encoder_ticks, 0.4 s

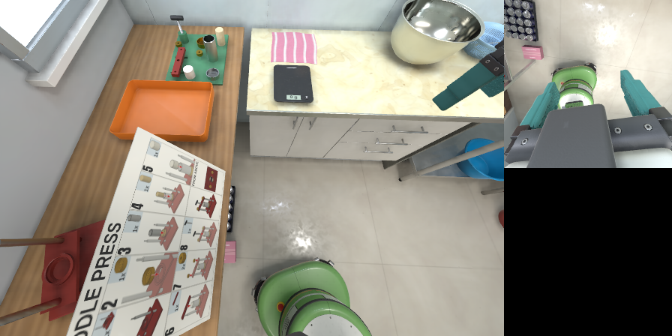R joints 105 100 -77 138 106 -91 35, 602 -259 341, 0 0 -100, 0 -100 0, 94. Torso joints 525. Base. Head -17 69. Camera 496 178 570, 35 -11 -93, -30 -96 0
3237,3182,1172,3615,3255,1008,2441,94,525,0,0,2048,1852,2831

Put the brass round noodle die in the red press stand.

3237,3182,1171,3615,3255,1008,2441,94,525,86,-82,2167,1853,2830
